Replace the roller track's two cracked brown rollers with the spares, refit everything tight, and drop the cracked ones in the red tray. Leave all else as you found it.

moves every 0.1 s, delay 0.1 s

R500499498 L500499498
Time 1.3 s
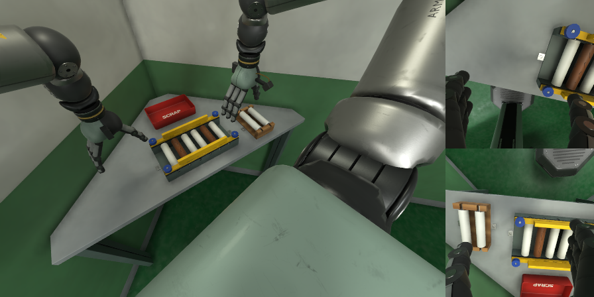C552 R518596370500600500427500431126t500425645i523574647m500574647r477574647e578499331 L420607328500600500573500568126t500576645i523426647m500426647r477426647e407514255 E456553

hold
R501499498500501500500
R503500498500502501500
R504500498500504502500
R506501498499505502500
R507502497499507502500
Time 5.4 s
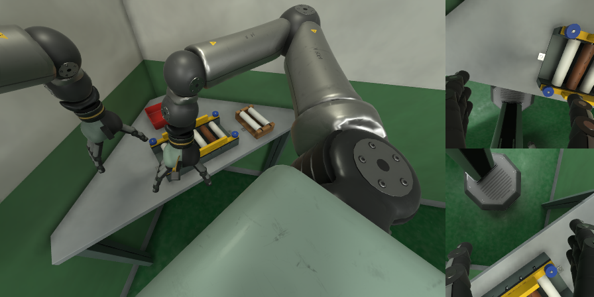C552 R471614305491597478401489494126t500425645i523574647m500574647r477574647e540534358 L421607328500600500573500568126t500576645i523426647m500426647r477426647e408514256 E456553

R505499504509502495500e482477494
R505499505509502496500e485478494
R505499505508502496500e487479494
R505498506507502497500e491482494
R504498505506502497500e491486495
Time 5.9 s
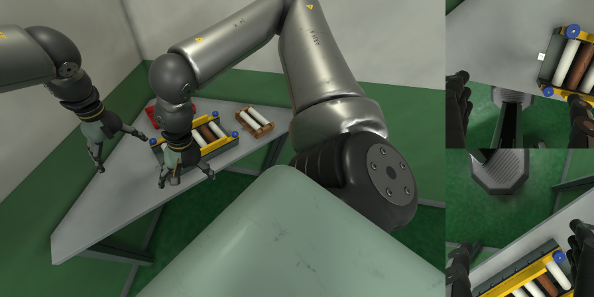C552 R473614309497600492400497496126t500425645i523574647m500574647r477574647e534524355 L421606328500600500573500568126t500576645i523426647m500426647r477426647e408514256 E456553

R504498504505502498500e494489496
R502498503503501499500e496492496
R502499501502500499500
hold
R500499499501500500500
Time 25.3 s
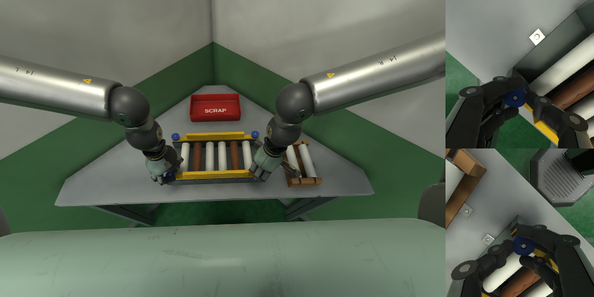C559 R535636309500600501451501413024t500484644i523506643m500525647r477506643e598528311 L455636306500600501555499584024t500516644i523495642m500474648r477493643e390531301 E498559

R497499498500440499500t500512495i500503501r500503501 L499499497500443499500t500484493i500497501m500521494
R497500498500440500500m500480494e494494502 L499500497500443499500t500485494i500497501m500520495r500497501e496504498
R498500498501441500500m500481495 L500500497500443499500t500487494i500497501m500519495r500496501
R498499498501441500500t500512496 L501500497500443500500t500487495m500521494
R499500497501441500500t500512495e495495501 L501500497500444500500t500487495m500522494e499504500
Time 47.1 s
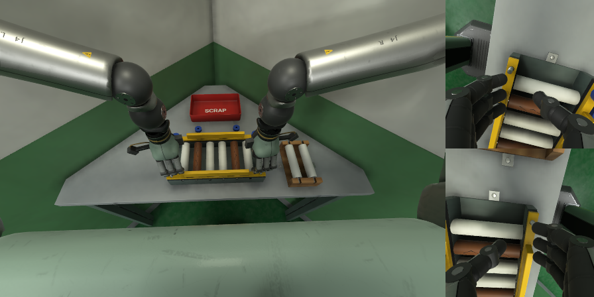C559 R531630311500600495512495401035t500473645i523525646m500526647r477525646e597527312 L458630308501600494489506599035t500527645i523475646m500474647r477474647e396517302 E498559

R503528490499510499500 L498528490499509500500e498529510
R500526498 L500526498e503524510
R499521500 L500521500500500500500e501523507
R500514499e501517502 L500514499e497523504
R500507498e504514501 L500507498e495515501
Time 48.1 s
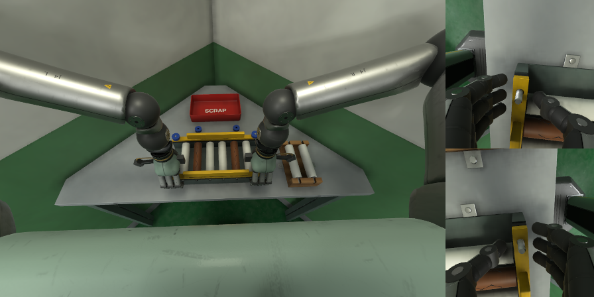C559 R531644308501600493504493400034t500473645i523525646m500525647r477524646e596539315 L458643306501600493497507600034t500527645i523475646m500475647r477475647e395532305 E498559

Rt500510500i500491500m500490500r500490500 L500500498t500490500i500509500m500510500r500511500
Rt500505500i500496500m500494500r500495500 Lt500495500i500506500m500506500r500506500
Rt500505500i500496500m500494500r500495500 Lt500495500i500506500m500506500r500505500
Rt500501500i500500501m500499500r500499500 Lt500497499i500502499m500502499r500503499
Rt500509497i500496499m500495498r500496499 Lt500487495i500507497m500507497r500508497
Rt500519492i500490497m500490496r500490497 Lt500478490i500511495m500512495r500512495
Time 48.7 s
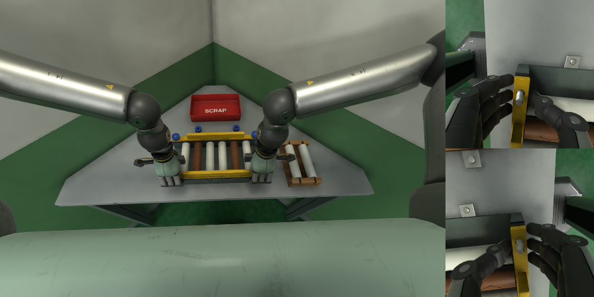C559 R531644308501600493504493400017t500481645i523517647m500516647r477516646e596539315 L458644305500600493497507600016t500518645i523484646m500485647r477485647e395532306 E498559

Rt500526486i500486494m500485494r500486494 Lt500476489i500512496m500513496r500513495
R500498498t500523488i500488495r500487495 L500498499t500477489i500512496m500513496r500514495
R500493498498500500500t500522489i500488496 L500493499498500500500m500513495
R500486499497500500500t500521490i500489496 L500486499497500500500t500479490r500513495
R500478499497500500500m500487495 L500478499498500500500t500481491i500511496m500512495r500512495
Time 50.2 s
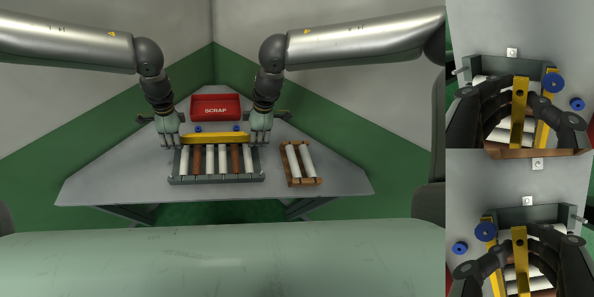C559 R530629342501599489504489401012t500485644i523515646m500515646r477514646e587529316 L456629339500599489497511599013t500516644i523485646m500486646r477486646e404523308 E498559

R497500548t500518492i500491496 L500500548e529505514
R497502547t500517493m500489496r500490497 L500502547e531509514
R497507544t500516493i500492497m500490496r500491497 L500506544e533513514
R497518530t500515493 L501518531e527518512
R498529515t500515494 L501529516e517526510
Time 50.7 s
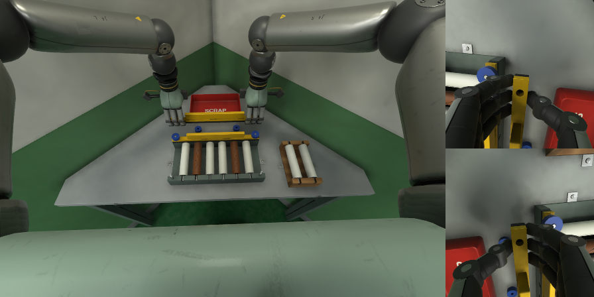C559 R530631365500599489504489401013t500484644i523515646m500515646r477515646e574531320 L456631363500599489497511599013t500516644i523485646m500486646r477486646e417527313 E498559

R498534504t500514494i500493498m500491497 L501534505e508533508
R498533499r500492497 L501533499
R498526497 L501526497
R498521497 L502520497
R499516497t500513495 L502516498
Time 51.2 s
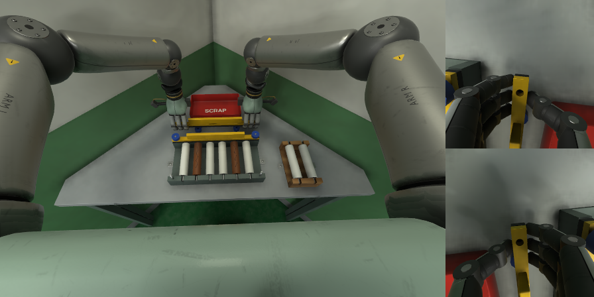C559 R529648370501599489504489401013t500484644i523515646m500515647r477515646e568543322 L455648367499599489497510599013t500516644i523485646m500486646r477486646e422541317 E498559

R499511497 L502511498
R498506497 L502506497
Rt500512495i500493497m500492497
hold
hold
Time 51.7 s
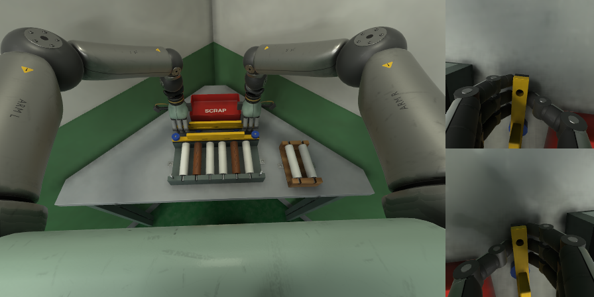C559 R529652370501599490504490401013t500484644i523515646m500515647r477515646e567545323 L455652368499600490497510599013t500516644i523485646m500486646r477486646e423543318 E498559

Rt500509497i500495499m500494498r500494498 Lt500488495i500507497m500507498r500508497
Rt500503499i500498499m500498499r500498499 Lt500496498i500502499m500502499r500503499
Rt500499500i500500501m500501500r500501500 Lt500501500i500499500m500499500r500499500
Ri500501500
Rt500499500 Lt500501500i500499500m500499500r500499500
Rt500499500i500501499m500501500r500501500 Lt500501500i500499500
Rt500497500i500503500m500503500r500503500 Lt500503500i500497500m500497500r500497500
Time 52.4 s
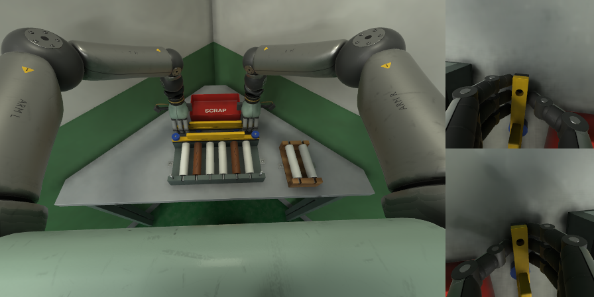C559 R529652370500599489504489401017t500482645i523517646m500516647r477516646e567545323 L456652367500599490498510599017t500518644i523483646m500483646r477484647e423543317 E498559

Rt500492500i500507500m500507500r500507500 Lt500508500i500493500m500493500r500493500
Rt500491500i500507500m500508500r500508500 Lt500509500i500493500m500492500r500492500
Rt500493500 Lt500506500i500494500
Ri500503500
Rt500499500 Lt500501501
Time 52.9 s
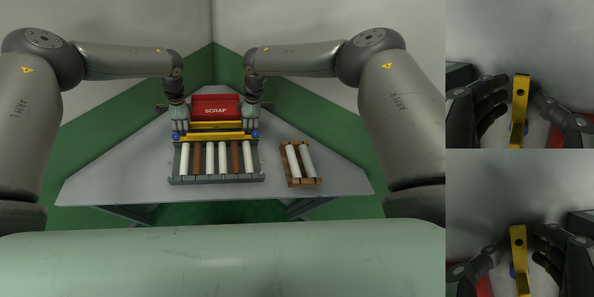C559 R529652369500599489504489401034t500473645i523524646m500525647r477525646e567545323 L456652367500599490498510599033t500526644i523475646m500475646r477476647e423543317 E498559

R501497499 L500497499
R501485499 L500485499
R500471499 L500471498
R500457498 L500457498
R500452495500502499500 L501452495500498500500
R496454486501513498500 L506456486501486501500
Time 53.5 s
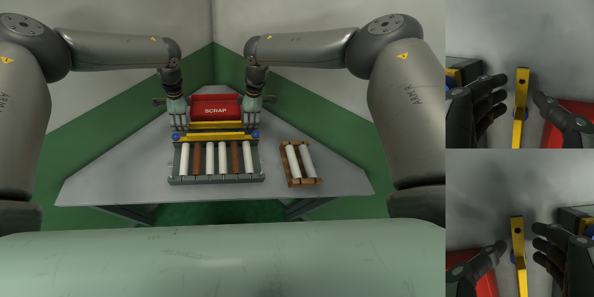C559 R529639369500599490503490401034t500473645i523525646m500525647r477525647e571535321 L456639367500600490497510599034t500526645i523475646m500475646r477475647e419533315 E498559

R491466475502526498500e514479494 L511468474501473502500
R488481466502535497500e516486494 L514483466502465503500e482495493
R487493461502540497500e514498496 L516494462502461503500e484502495
R485499459502542498500e514507498 L518499460502458503500e486508497
R484500458502545498500e511510499 L519500459503455503500e489510498
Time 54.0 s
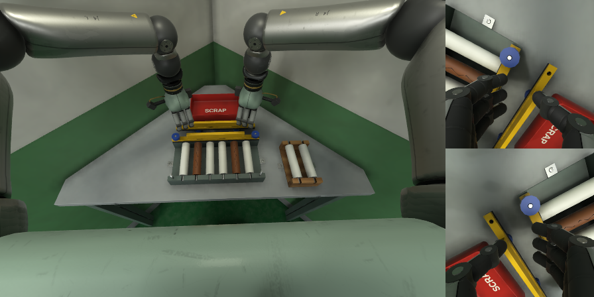C559 R523626354500600494449495414034t500473645i523525646m500525647r477525647e581530319 L463627352500600494444505583034t500526645i523475646m500475646r477475647e409530312 E498559

R484500456502547498500e507511500 L519500457503453502500e492510499
R485499457503546498500e504510501 L518500458503455501500e496509500
R486500460502542499500e499505501 L517501462503458501500e502498501
R487504465502537500500e493493501 L515504467502464501500e510487501
R491508474501527500500e489488500 L511507476501473500500e513483502
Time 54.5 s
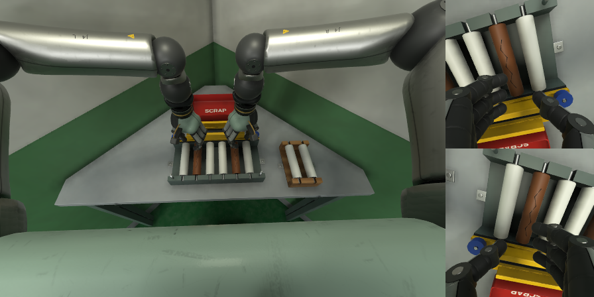C559 R515627333500600499402500478034t500473645i523525646m500525647r477525647e582532319 L473628331500600500401500516034t500526645i523475646m500475646r477475647e408530311 E498559

R496512486500514500500e492496502 L506512487500486500500e510490502
R499513495 L501513496e505499502
R500508500 L500508499
hold
hold
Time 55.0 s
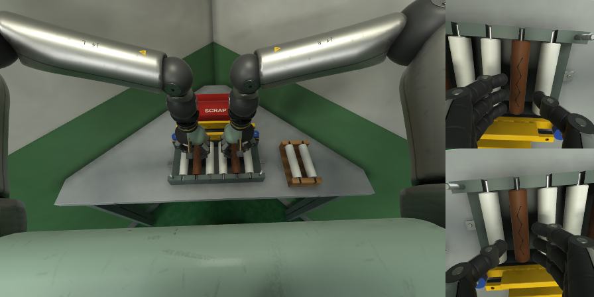C559 R513632328500600499400500496034t500473645i523525646m500525647r477525647e579532319 L475633326499600500400499498034t500526645i523475646m500475646r477475647e411528312 E498559

hold
L500499499
R500500499 L500500500500499500500
R500509499500501500500 L500508500500499499500
R499519499 L501518499
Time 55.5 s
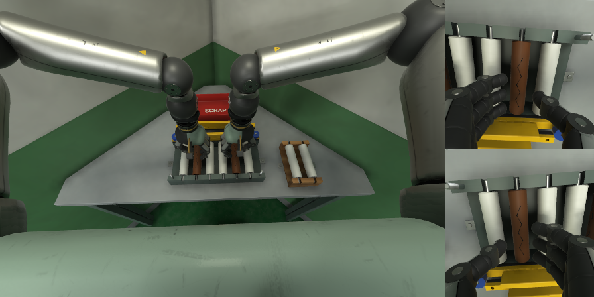C559 R513633328500600500400500496034t500473645i523525646m500525647r477525647e579533320 L475633326500600500400500497034t500526645i523475646m500475646r477475647e410529312 E498559

R499524499 L501523499
R499522500 L502522499
R500518499 L501518499500500499500
R500514498 L500513499
R500508499501500500500 L500507499
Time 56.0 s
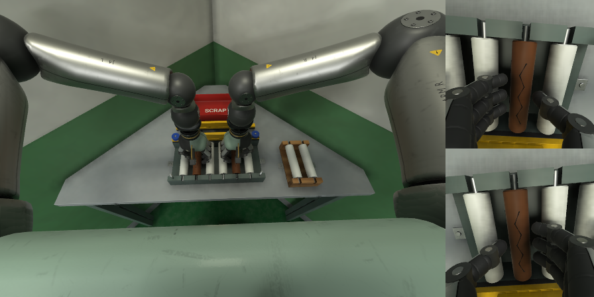C559 R512644328500600499400500497034t500473645i523525646m500525647r477525647e577540321 L475644326501600499400501497034t500526645i523475646m500475646r477475647e411537314 E498559

hold
L501502499
Ri500502501r500502501 Lm500498501r500498501
Li500498501r500497501
Ri500501501m500500501r500501501 Lt500498500i500499501m500499501r500499501
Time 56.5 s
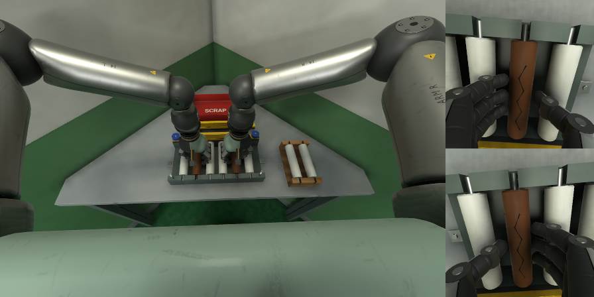C559 R513645328500600500400500497032t500474645i523524646m500523646r477524646e578541321 L475646327501600500400501497032t500526645i523477646m500477646r477477646e411537314 E498559

Rt500504500i500497500m500496500r500497500 Lt500495500i500503501m500503501r500503501
Ri500496500m500495500r500495500 Lt500494500i500504500m500504500r500505500
Rt500504500i500495500m500495500r500495500 Lt500499500i500505500m500505500r500502500
Ri500499500m500499500r500499500 Lt500490496i500504498m500504498r500505498
Rt500515495i500494498m500493498r500493498 Lt500477490i500510496m500510496r500511496
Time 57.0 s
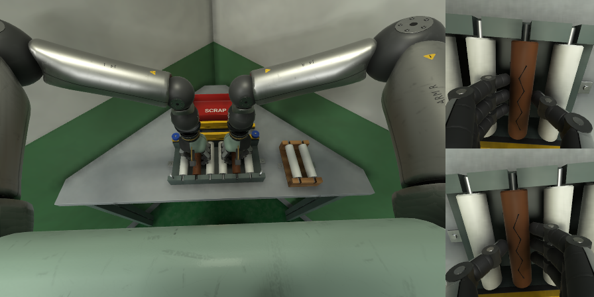C559 R512646328500600500400500497027t500475645i523520647m500520647r477520647e577541321 L475646326502600500400502497028t500525646i523479647m500480647r477480647e411537314 E498559

Rt500527488i500488495m500487495r500487495 Lt500466483i500515494m500516494r500516494
Rt500532484i500484494m500483494r500483494 Lt500467483i500516494r500517494
Rm500483493
R500499499499500500500i500483494m500482493r500482493 L501498499499500501500
R500497499498500500500t500531485 L501497499498500501500m500517494
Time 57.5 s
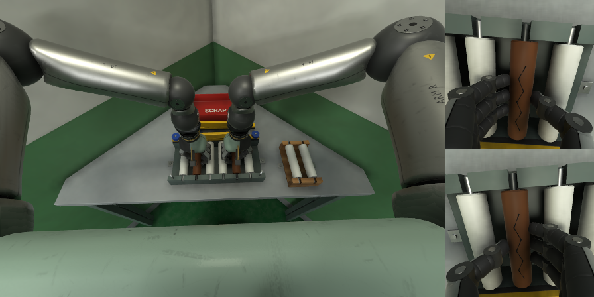C559 R513646328500600500400500497024t500478644i523520646m500520646r477520646e577541321 L475646326501600500400501497024t500522644i523480646m500480646r477480646e411537314 E498559

R500494500495500499500 L501494500495500500500t500469484
R500490500491500499500 L501490500491500500500
R500489501489500500500e495495501 L500489500489500500500e506494501
R500490501489500500500 L500490500489500500500
R501493496492500500500 L500492496492500500500
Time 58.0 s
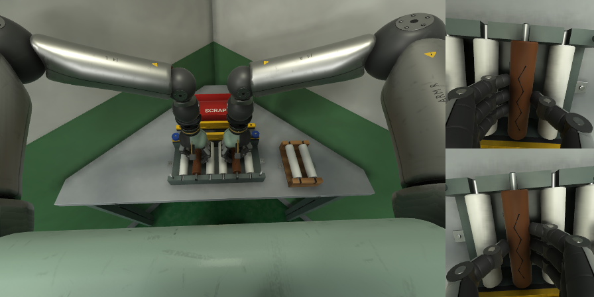C559 R513642328501599486400500497024t500478644i523520646m500520646r477520646e576539321 L475642326501599486400501497024t500522644i523480646m500480646r477480646e414535314 E498559

R501495490 L500495490
R501496486 L500496486
R501495486 L500496486
R500491489501500499500 L501492489
R500486492502500499500 L501486492502500500500
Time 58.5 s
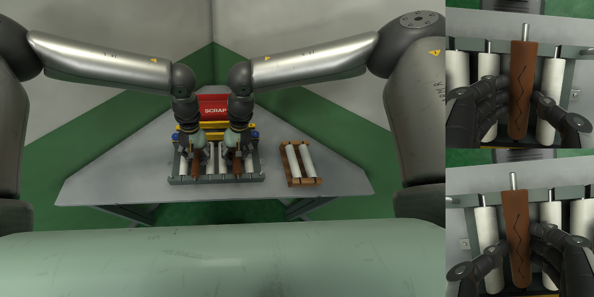C559 R513640323501598481400500497024t500478644i523520646m500520646r477520646e577538321 L475640321501598481400501497024t500522644i523480646m500480646r477480646e412535314 E498559

R501476494506500500500e504476496 L499476494506500500500
R504466495510500501500e507462491 L497468494509500500500
R516470505509500501500e517468488 L485471499509500500500
R531481518506500500500e529483487 L469480506507500501500
R539491527504500500500 L460490512504500500500
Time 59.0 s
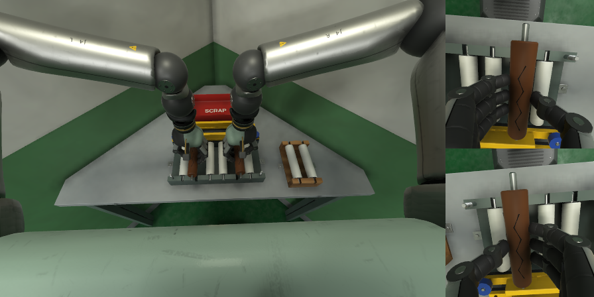C559 R516627323500600493400500497024t500478644i523520646m500520646r477520646e582526317 L473628320501600492400501497024t500522644i523480646m500480646r477480646e406527310 E498559

R541497531 L456497515502500500500
R542499532501500499500 L454499516502500500500e469499479
R541499530502500499500 L455499515e472498479
R543498529 L454499513502500500500
R542499528502500500500 L456500513502500501500
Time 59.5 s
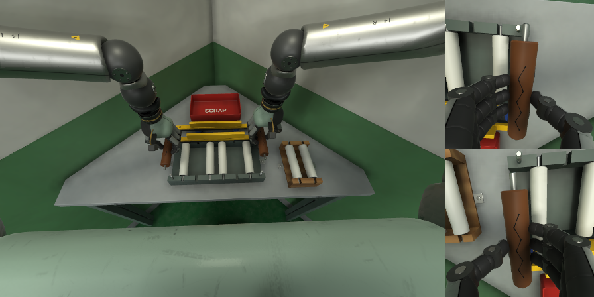C559 R540625340501600497400501497024t500478644i523520646m500520646r477520646e600525309 L446626329502600498400501497024t500522644i523480646m500480646r477480646e385525295 E498559

R538508527502500500500 L464513511
R530520522502500500500 L476529508
R517534513 L489539504501500500500e501519506
R507544504 L497542501
R501543499 L500537498
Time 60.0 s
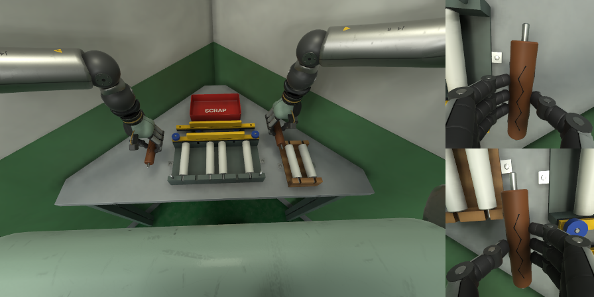C559 R556637352501600499400501497024t500478644i523520646m500520646r477520646e605533309 L432639334501600499400501497024t500522644i523480646m500480646r477480646e380534294 E498559

R500533498 L500529498t500469485r500518493
R500523498 L501520498e501518504
R499516498 L501514498e501516503
R500508498 L500507498e500510501
R500502499 L500502499
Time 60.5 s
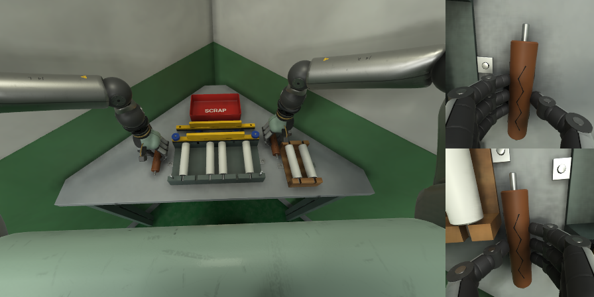C559 R556652352501600500400501497024t500478644i523520646m500520646r477520646e603540311 L433652333501600500400501497024t500522644i523480646m500480646r477480646e381542296 E498559

hold
R500501499
Rt500526488i500485495m500484494r500485494 Lt500473488i500514496m500515495r500515495
Rt500512496i500494498m500493498r500493498 Lt500488496i500506498m500506498r500507498
Rt500499500i500501500m500501500r500500501 Lt500501500i500500501m500500501r500500501
Rr500501500 Li500499500m500499500r500499500
Rm500501500
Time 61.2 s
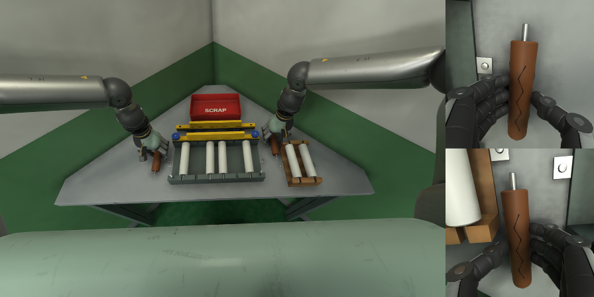C559 R556651352501600500400501497027t500476644i523521646m500521647r477521647e603540311 L433652334501600500400501497027t500523644i523478647m500479647r477479647e381542296 E498559

Rt500499500i500501500r500501500 L500502499t500501500i500499499m500499499r500499499
Rt500498500i500502500m500502500r500502500 Lt500502500i500498500m500498500r500498500
Rt500496500i500504500m500504500r500504500 Lt500504500i500496500m500496500r500496500
R500500498
Ri500503500m500503500r500503500 Lt500502500i500498500m500498500r500498500
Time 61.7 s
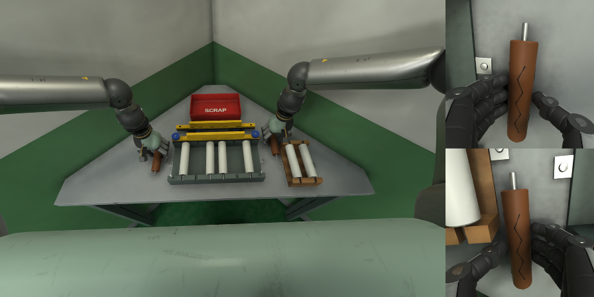C559 R556652352501600500400501497033t500473644i523524646m500524647r477524647e603540311 L433652334501600500400501497034t500526644i523475646m500475646r477476647e381542296 E498559

R500498498t500499500m500502500r500502500 Lm500499500r500498500
R500489499 L498489499i500499500m500499500
R500476499i500501500 L496477499t500501500
R501463499 L494469498
R501456497t500499501e505476493 L493466498
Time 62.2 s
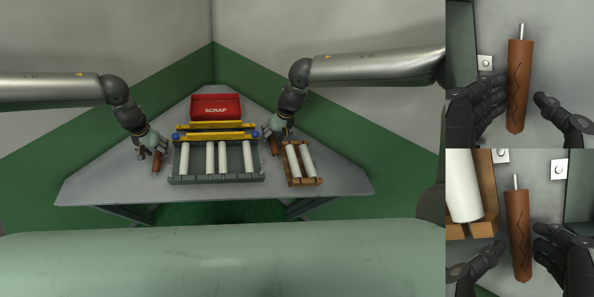C559 R555645351501600500400501497037t500472644i523526646m500527647r477526647e605536309 L431646333501600500400501497037t500528645i523473646m500474646r477473647e378538293 E498559

R507462485e513477487 L493464499
R515475470 L493465499
R521489460 L495471499
R522495456 L497478499
R521499458 L498488499
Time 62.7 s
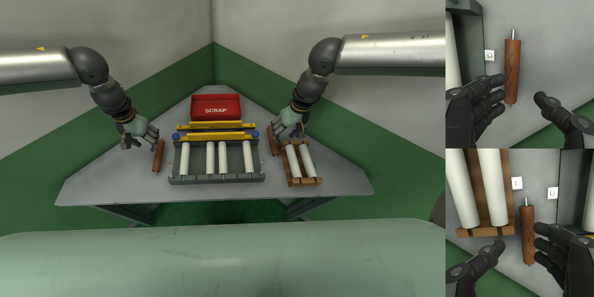C559 R562631338501600500400501497038t500471645i523527646m500527647r477527647e618530297 L428629334501600500400501497038t500528645i523473646m500473646r477473647e375531288 E498559

R518500463
R513501472e515502483
R507502483
R503502491
L500500499
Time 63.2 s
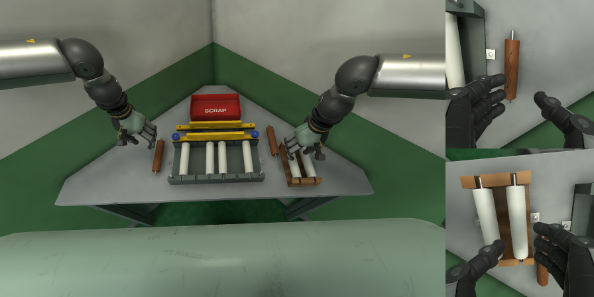C559 R569632324500600500400500497038t500471645i523527646m500527647r477527647e626532289 L427628334501600500400501497038t500528645i523473646m500473646r477473647e375531288 E498559

hold
hold
R500510499
R501521499
R501525499
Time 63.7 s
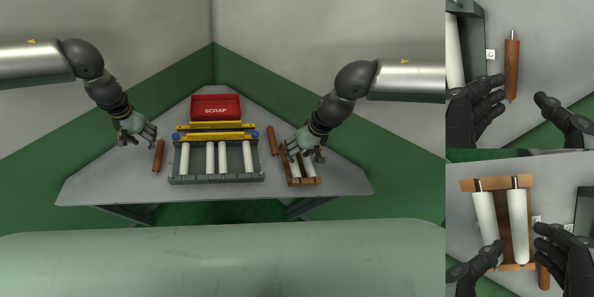C559 R569636323501600500400501497038t500471645i523527646m500527647r477527647e626533289 L427628334501600500400501497038t500528645i523473646m500473646r477473647e375531288 E498559

R500522500
R500518499
R500513499500500500500
R500506498
hold
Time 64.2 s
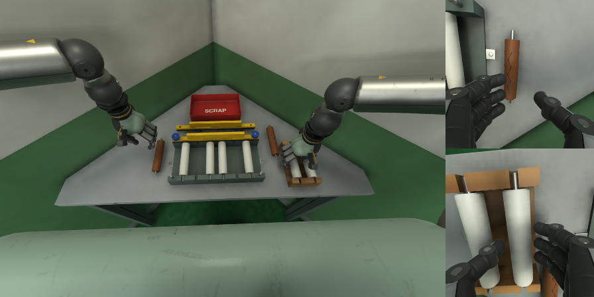C559 R570646323501600499400501497038t500471645i523527646m500527647r477527647e625538292 L427628334501600500400501497038t500528645i523473646m500473646r477473647e375531288 E498559

hold
Rt500502500i500499500m500498500r500498500
Rt500506500i500496500m500495500r500495500
Rm500495500r500495500
Rt500506500i500496500m500495500r500495500
R500500499t500506500i500496500m500495500r500495500
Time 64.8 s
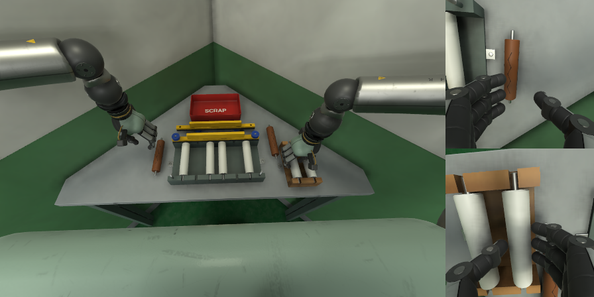C559 R570646323501600499400501497030t500475645i523524646m500523647r477523647e625538292 L427628334501600500400501497038t500528645i523473646m500473646r477473647e375531288 E498559

Rt500501500i500496500m500499500r500499500
Ri500499500
R500500499t500513495i500495498m500493497r500493497
Rt500526488i500489496m500486495r500486495
Rt500534482i500484494m500481493r500481493
R500498499
R500490499t500531484i500484494
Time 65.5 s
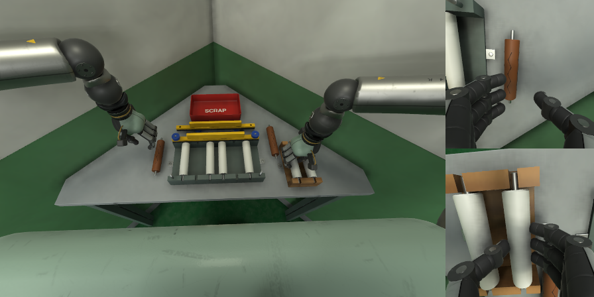C559 R570646323501600499400501497024t500479644i523521646m500521646r477521646e625538292 L427628334501600500400501497038t500528645i523473646m500473646r477473647e375531288 E498559

R500479499
R499466499
R496457499
R482462498
R466472497499500500500
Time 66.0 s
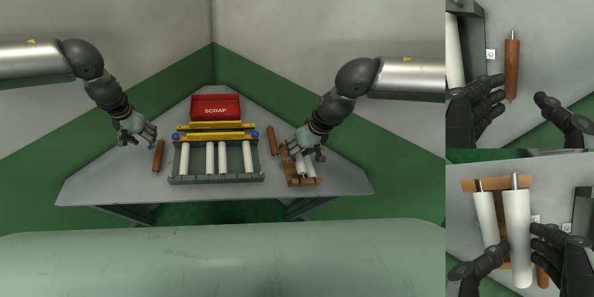C559 R566629323500600500400500497024t500479644i523521646m500521646r477521646e625531290 L427628334501600500400501497038t500528645i523473646m500473646r477473647e375531288 E498559

R454485497
R448495497499500500500e461489535
R446500496e454493536
R447499497499500500500e456494532
R447499496e453499530
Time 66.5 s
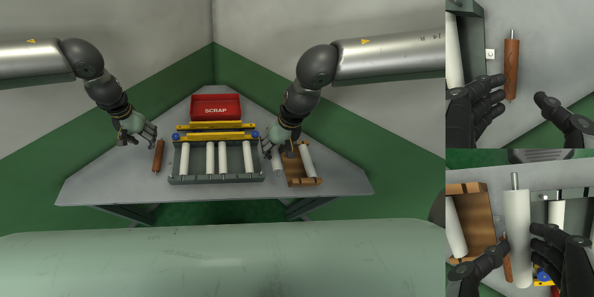C559 R539625322501600498400501497024t500479644i523521646m500521646r477521646e605526307 L427628334501600500400501497038t500528645i523473646m500473646r477473647e375531287 E498559

R447499496499500501500e451501526
R447499496e451501522
R447500496e449502519
R447499496499500500500e449499515
R448499496e446491509
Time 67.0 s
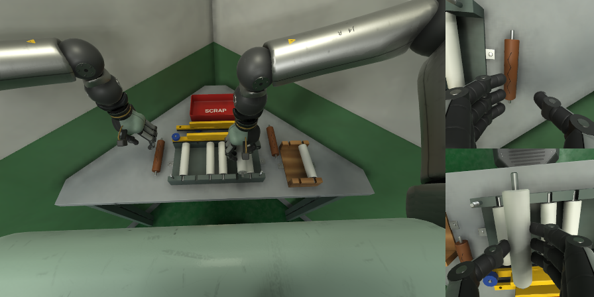C559 R510626321501600496400501497024t500479644i523521646m500521646r477521646e577526319 L427628334501600500400501497038t500528645i523473646m500473646r477473647e375531288 E498559

R448499497e446491505
R448499497500500501500e449498503
R449500496499500501500e451504501
R451502497498500501500
R462512500495500500500
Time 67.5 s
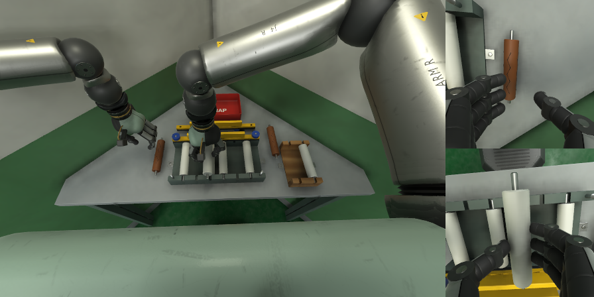C559 R482626319501600494400501497024t500479644i523521646m500521646r477521646e549525320 L428628334501600500400501497038t500528645i523473646m500473646r477473647e375531288 E498559

R478523504491500500500
R491524505491500500500
R499517504493500501500
R502508501
Rt500530485i500483493
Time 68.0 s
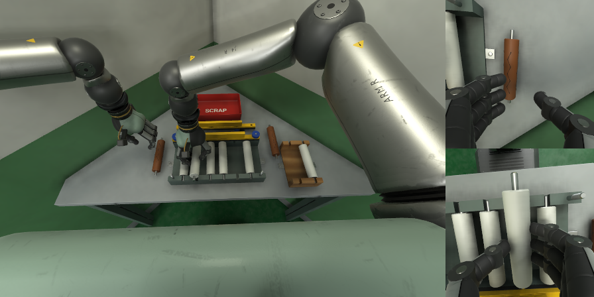C559 R475636321501598481400500497024t500479644i523521646m500521646r477521646e541534320 L428628333501600500400501497038t500528645i523473646m500473646r477473647e376531287 E498559

R501499498
hold
hold
R502503500
R502507500
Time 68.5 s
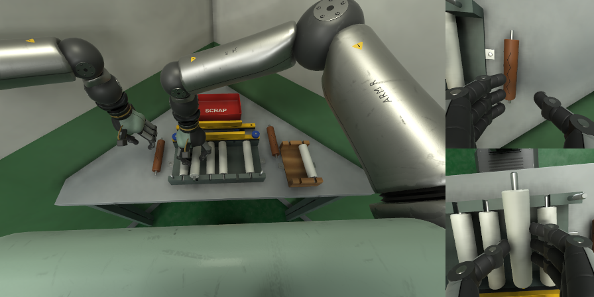C559 R476637321501598481400500497024t500479644i523520646m500521646r477520646e542535321 L428628334501600500400501497038t500528645i523473646m500473646r477473647e376531288 E498559

R501508500
R501506501500499500500
R501504504
R501502508
R500502511
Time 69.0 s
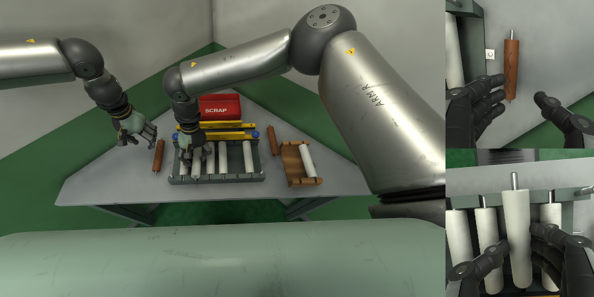C559 R476640324501598481400500496024t500479644i523520646m500521646r477520646e540537321 L428628333501600500400501497038t500528645i523473646m500473646r477473647e376531288 E498559

R501502510502500500500
R501505505507500501500
R501508500512500501500e501497500
R501509496512500501500
R501507496511500501500
